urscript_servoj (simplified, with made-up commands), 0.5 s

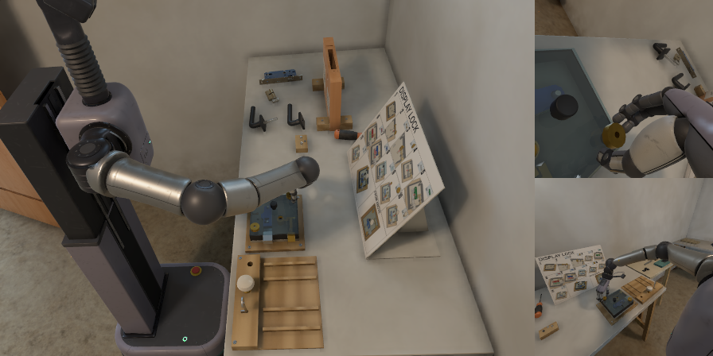R joints 90 29 69 77 133 57 100, 494 -7 862, 0 -1 -100, -32 95 -1, 30, tips 13 18 104, 20 61 105, 5 60 105, -8 33 55. Torso joints 779. Base. Camera 525 -853 1778, -8 71 -70, 100 2 -9
servoj([1.5661, 0.5129, 1.2075, 1.3446, 2.3223, 0.9959, 1.7497])
rq_move(159)
set_thumb([0.013, 0.018, 0.104])
set_index([0.020, 0.061, 0.105])
set_middle([0.005, 0.060, 0.105])
set_ring([-0.008, 0.033, 0.055])
set_torso([0.779])
set_base([0.000, 0.000, 0.0000])

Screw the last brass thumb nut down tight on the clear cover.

servoj([1.4961, 0.0542, 1.2112, 0.7420, 2.1912, 1.7750, 0.6645])
set_middle([0.006, 0.061, 0.105])
set_ring([-0.008, 0.034, 0.055])
set_base([0.000, 0.000, -0.0001])
